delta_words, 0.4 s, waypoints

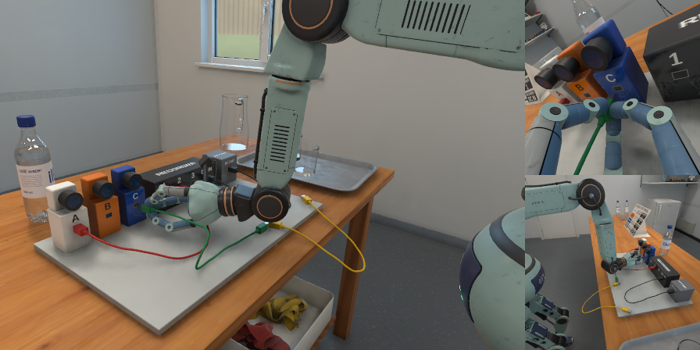R -212 325 658, -97 19 13, 23 87 44, 5, tips 0 -14 144, 4 3 142, -10 7 145. Base. Camera 389, 2 34 94, 100 -5 0

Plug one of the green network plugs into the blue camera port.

R left 10 down 3 away 9 tipaway 1 cw 2 tipright 1 close 4t499519488i497499499m519477481
